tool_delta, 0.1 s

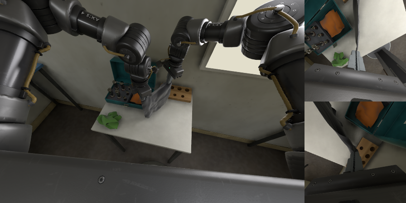R 98 471 480, -11 99 4, -49 -9 87, 2. L -51 444 334, -1 100 8, 49 8 -87, 2. Base. Head 5 55. Camera 692, 0 82 57, 100 0 0

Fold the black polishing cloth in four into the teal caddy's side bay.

R498494509497501500498 L501506508503499500499 B500500500 E500500
